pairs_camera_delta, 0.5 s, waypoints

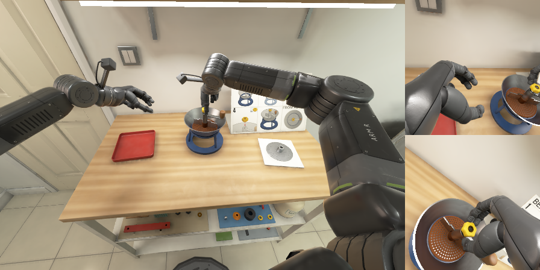R 14 -112 640, -1 73 68, -8 -68 73, 32, tips 15 23 124, 23 70 125, 6 70 125, -10 40 64, -22 41 58. L -200 -110 566, 68 40 62, 25 66 -71, 40, tips 15 -19 124, 24 -74 125, 7 -75 125, -10 -41 66, -21 -39 60. Base. Head -20 41. Camera 549, 1 -73 -68

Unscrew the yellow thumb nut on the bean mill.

R: position x=+0 y=+0 z=-1 rotation rx=-0.6 ry=+46.8 rz=+43.0 grip=-6 thumb thumb_x=+0 thumb_y=+3 thumb_z=+1 index index_x=+0 index_y=-4 index_z=+0 middle middle_x=+0 middle_y=-5 middle_z=+0 ring ring_x=+0 ring_y=+0 ring_z=+1 little little_x=+0 little_y=-1 little_z=+1 | L: position x=-1 y=+0 z=+0 grip=+1 thumb thumb_x=+0 thumb_y=+1 thumb_z=+0 index index_x=+0 index_y=+0 index_z=+0 middle middle_x=+0 middle_y=+0 middle_z=+0 ring ring_x=+0 ring_y=+0 ring_z=-1 little little_x=+1 little_y=+0 little_z=-1 | base forward=+0 left=+0 turn_left=+0.0
